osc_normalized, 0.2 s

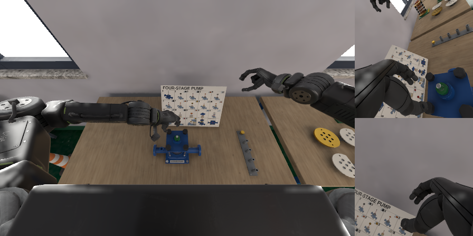R 518 -284 1243, 30 50 -82, 94 0 34, 38, tips 13 14 104, 20 65 105, 5 64 105, -8 34 55, -17 33 50. L 379 26 1109, 1 -3 -100, -57 82 -3, 43, tips 13 -12 105, 20 -68 106, 6 -67 105, -8 -34 56, -18 -33 49. Base. Head 0 57. Camera 123 -2 1588, 54 0 -84, 0 -100 0

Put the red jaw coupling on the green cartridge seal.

[0.000, 0.000, 0.000, 0.000, 0.000, 0.000, 0.05, 0.000, 0.000, 0.000, 0.000, 0.000, 0.000, 0.000, 0.000, 0.000, 0.000, 0.000, 0.000, 0.000, 0.000, 0.000, 0.172, 0.201, -0.072, 0.012, 0.015, 0.157, -0.08, 0.000, 0.000, 0.000, 0.000, 0.000, 0.000, 0.000, 0.000, 0.000, 0.000, 0.000, 0.000, -0.002, 0.000, 0.006, 0.000, 0.000, 0.000, 0.000, 0.000]
